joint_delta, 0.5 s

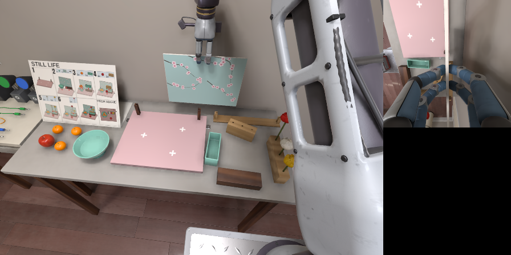R joints -19 43 69 -1 68 19, 835 217 343, 0 -1 -100, 100 0 0, 0, tips 18 -7 146, 18 8 146, -18 7 146, -18 -7 146. Torso joints 556. Base. Camera 194 198 703, 64 7 -77, 10 -99 0

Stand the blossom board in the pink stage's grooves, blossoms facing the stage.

R401575354502571597500t500523486i500467478m500468479r500533478
